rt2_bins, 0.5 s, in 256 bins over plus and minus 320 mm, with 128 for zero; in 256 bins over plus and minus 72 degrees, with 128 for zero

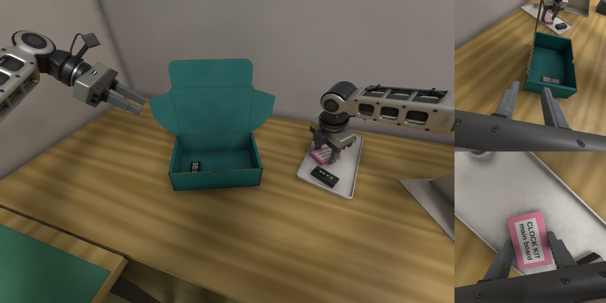R 521 -346 841, 8 -24 -97, -95 -31 -1, 53. L 572 198 1007, 3 -79 -62, -100 0 -4, 36. Base. Head -4 43. Camera 123 -6 1243, 73 -5 -68, -7 -100 0

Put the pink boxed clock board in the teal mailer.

0 128 131 145 128 128 133 142 128 128 128 128 128 128 171 128 128 128 128 128
